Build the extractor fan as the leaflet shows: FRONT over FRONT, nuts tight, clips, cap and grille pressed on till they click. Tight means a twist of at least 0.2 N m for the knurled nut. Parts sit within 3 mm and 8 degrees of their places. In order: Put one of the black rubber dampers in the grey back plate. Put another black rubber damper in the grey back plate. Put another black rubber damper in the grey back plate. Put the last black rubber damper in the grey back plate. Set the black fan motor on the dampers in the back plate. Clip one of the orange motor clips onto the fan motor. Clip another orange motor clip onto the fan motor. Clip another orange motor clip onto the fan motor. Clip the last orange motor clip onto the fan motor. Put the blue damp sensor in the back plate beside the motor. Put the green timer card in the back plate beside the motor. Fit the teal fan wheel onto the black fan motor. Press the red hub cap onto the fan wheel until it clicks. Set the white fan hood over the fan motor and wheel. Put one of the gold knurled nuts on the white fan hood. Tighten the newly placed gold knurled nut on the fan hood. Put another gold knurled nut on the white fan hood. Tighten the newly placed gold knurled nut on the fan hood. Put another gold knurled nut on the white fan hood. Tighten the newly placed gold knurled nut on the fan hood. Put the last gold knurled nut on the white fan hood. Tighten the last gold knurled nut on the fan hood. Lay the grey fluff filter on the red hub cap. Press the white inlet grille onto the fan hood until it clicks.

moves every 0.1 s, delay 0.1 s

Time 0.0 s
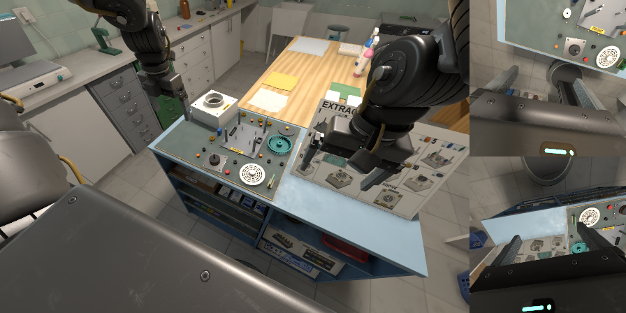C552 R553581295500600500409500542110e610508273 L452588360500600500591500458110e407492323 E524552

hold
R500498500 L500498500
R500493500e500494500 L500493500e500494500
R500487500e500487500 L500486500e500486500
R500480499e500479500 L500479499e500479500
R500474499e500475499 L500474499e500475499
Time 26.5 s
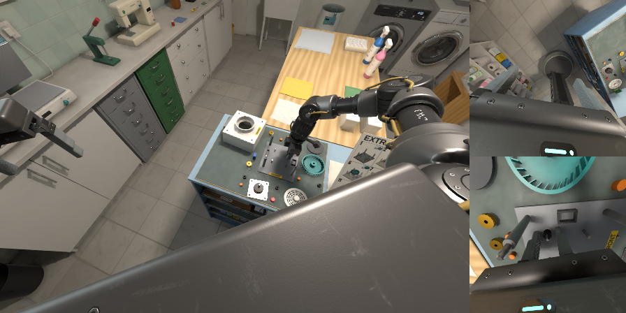C558 R570684361500600501478500402030e609575334 L404579294500600500595500532110e362503249 E480558

R500492500
R499486500
R498481498
R497480494
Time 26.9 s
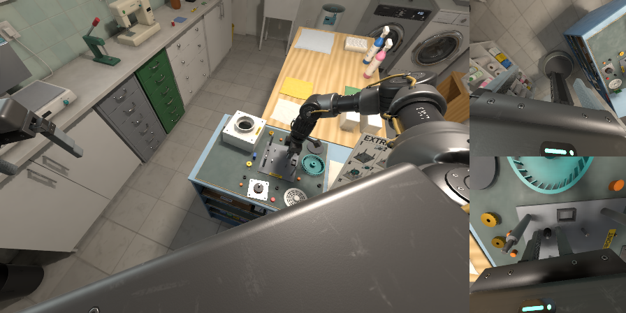C558 R570681361500600501478501402030e610573335 L404579294500600500595500532110e363503249 E480558

R495480487
R492482480
R487488472
R484494466499500500500
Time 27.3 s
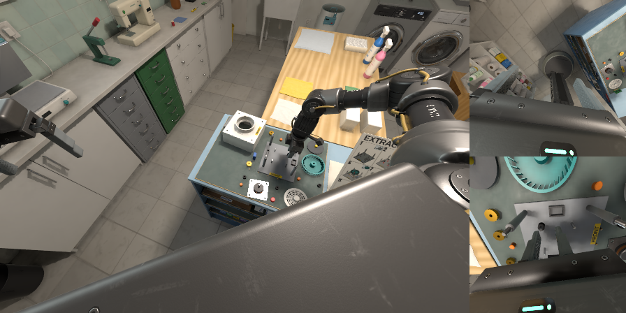C558 R568674357500600501478501402030e612569334 L404579294500600500595500532110e362503249 E480558

R482499459
R480500456
R479500453
R480502454e487509506
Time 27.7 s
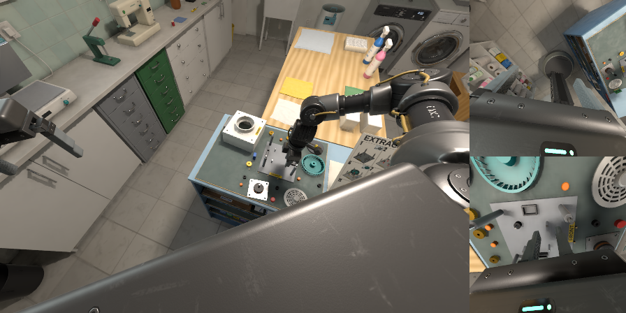C558 R561672343500600500478500402030e612571333 L404579294500600500595500532110e363503249 E480558

R481505456
R482510460
R484512466
R488513473
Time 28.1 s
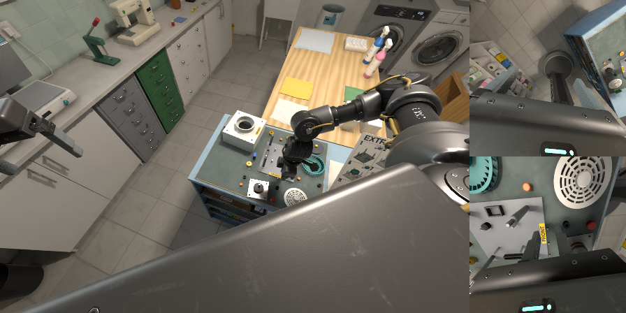C558 R554674327500600500478500402030e607575336 L404578294500600500595500532110e363503249 E480558

R492511482
R496510490
R498507495
R499504497
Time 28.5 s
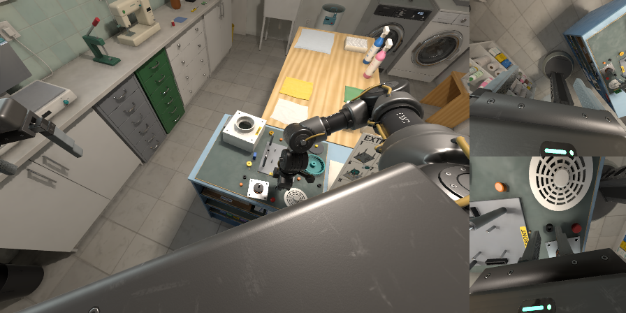C558 R550678319500600500478500402030e602581336 L404578294500600500595500532110e363503249 E480558

hold
hold
R500500500
hold
hold
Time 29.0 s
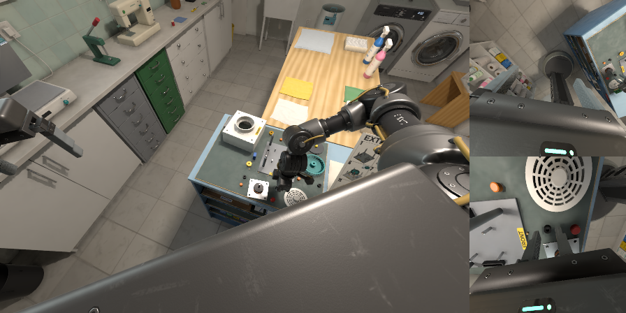C558 R550680318500600500478500402030e602582336 L404578294500600500595500532110e363503249 E480558

R499504501
R498508501
R498511501
R499511501
R500510500
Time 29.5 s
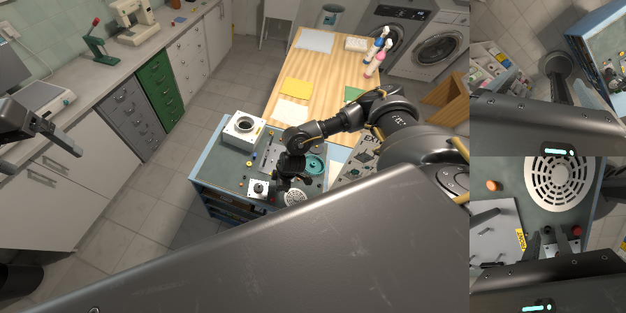C558 R549682319500600500478500402030e601583336 L404578294500600500595500532110e363503249 E480558

R501508500
hold
R500501500
hold
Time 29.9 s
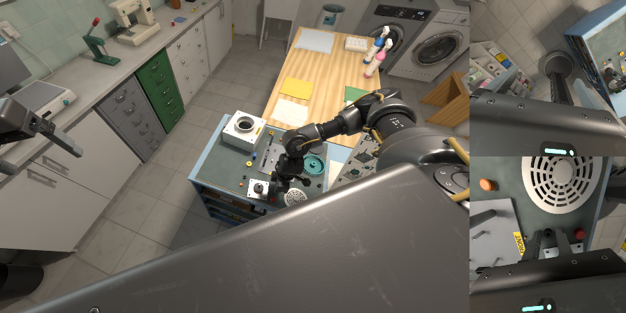C558 R550685319500600500478500402030e601585335 L404578294500600500595500532110e362503249 E480558

hold
R500500500500500500470
hold
hold
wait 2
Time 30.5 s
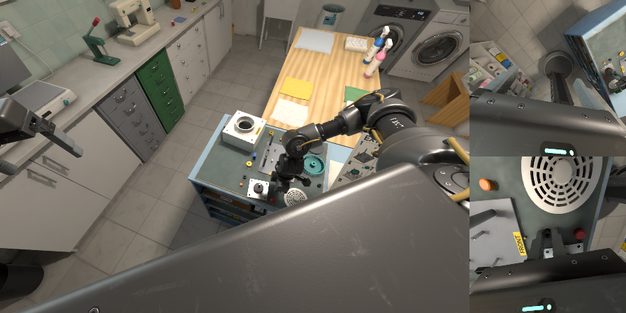C558 R550685319500600500478500402015e601585335 L404578294500600500595500532110e363503249 E480558

hold
R501496501500501500500
R502489504500502500500
R505481510500504500500
R508475516500506500500
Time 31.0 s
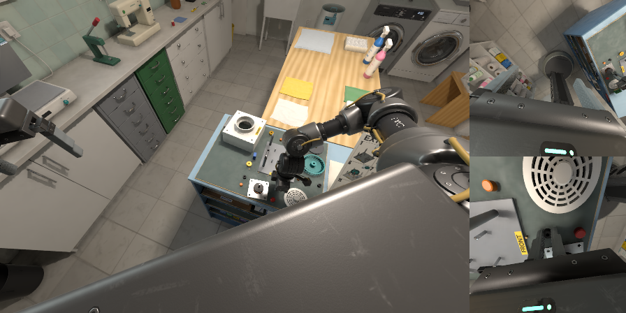C558 R550684319500600500477500403015e602584335 L404578294500600500595500532110e363503249 E480558

R513473524500509500500
R517473532500512500500e518471498
R519480538500514500500
R520489540500514500500
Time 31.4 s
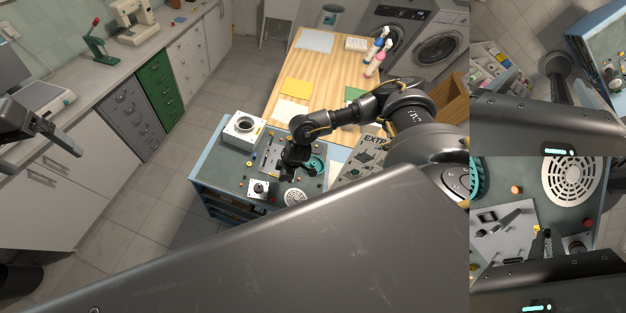C558 R554674328500600500466500406015e608576335 L404578294500600500595500532110e363503249 E480558

R519499536500513500500
R517505531500512500500
R512508523500509500500
R508508515500506499500
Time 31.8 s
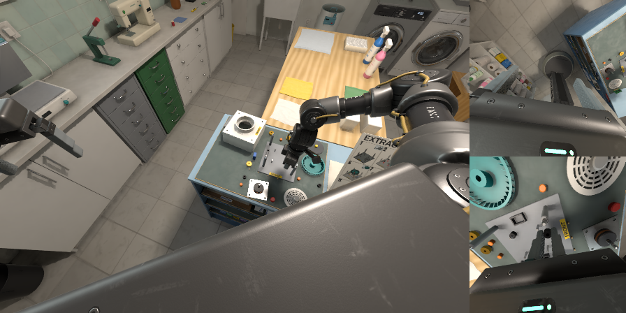C558 R562672341500600500451500413015e613571333 L404578294500600500595500532110e362503249 E480558

R504505509
R501503503501501500500
R500501501
hold
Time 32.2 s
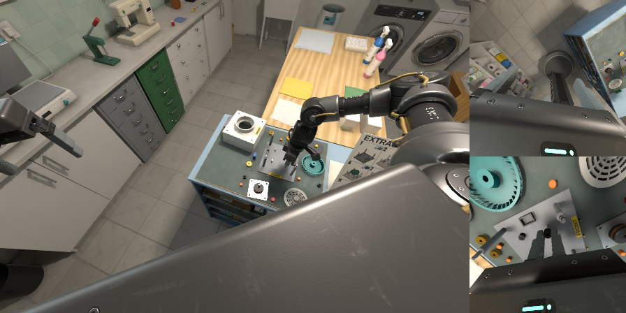C558 R564674345500600500446500416015e613572333 L404578294500600500595500532110e363503249 E480558

hold
hold
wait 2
R500502499
R501505498
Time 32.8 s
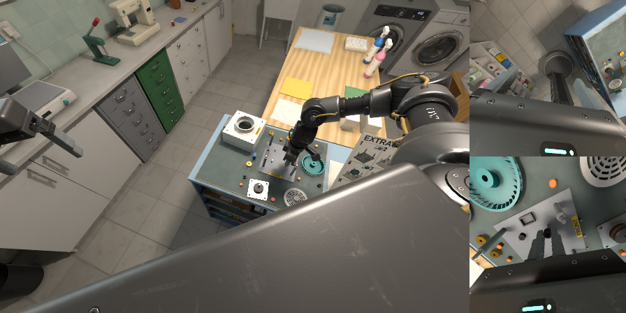C558 R564674346500600500446500416015e613572332 L404578294500600500595500532110e363503249 E480558

R501506499
R500505500
R499504501
R498504501
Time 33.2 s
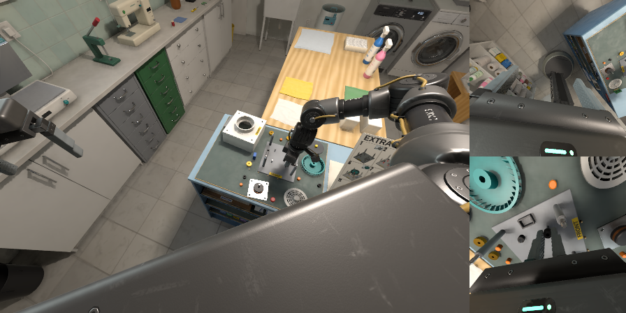C558 R564676345500600500446500416015e613573332 L404578294500600500595500532110e362503249 E480558

R499504500
hold
R501502499
R501502500
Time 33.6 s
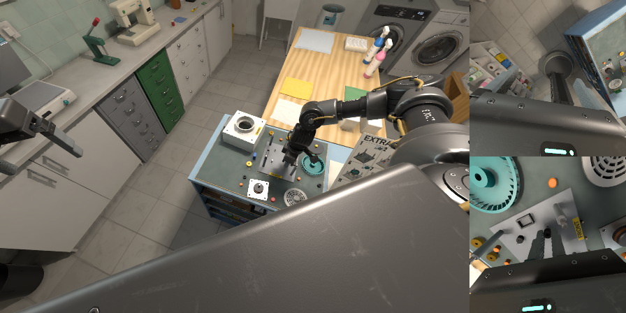C558 R564678345500600500446500416015e613574332 L404579294500600500595500532110e363503249 E480558

hold
hold
hold
R500504499
R500508499
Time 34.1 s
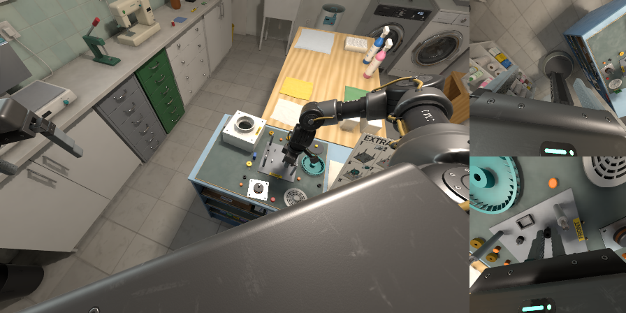C558 R564678345500600500446500416015e613574332 L404578294500600500595500532110e363503249 E480558

R500512499
R501512500
R500509500
R500506500
